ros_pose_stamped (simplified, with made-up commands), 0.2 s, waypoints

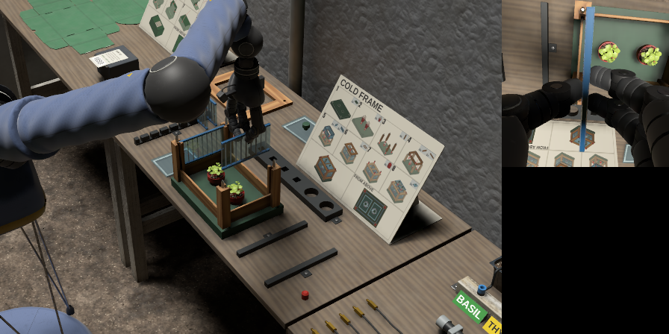R 634 -388 1072, -1 2 -100, -4 100 2, 1, tips 0 -12 176, 15 11 178, -15 11 178. Base. Camera -245 -1785 2237, 43 67 -61, 84 -54 -1
pose: {position: {x: 0.6337, y: -0.3879, z: 1.0722}, orientation: {x: 0.018, y: -1.000, z: -0.008, w: 0.002}}
gripper: {position: 0.0011}
thumb: {thumb_x: 0.0000, thumb_y: -0.0123, thumb_z: 0.1757}
index: {index_x: 0.0152, index_y: 0.0112, index_z: 0.1781}
middle: {middle_x: -0.0152, middle_y: 0.0114, middle_z: 0.1780}
base: {forward: 0.0000, left: 0.0000, turn_left: 0.000}

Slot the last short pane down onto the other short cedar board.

pose: {position: {x: 0.6341, y: -0.3953, z: 1.0550}, orientation: {x: 0.009, y: -1.000, z: -0.001, w: 0.006}}
gripper: {position: 0.0000}
thumb: {thumb_x: 0.0000, thumb_y: -0.0027, thumb_z: 0.1717}
index: {index_x: 0.0152, index_y: 0.0028, index_z: 0.1746}
middle: {middle_x: -0.0152, middle_y: 0.0026, middle_z: 0.1741}
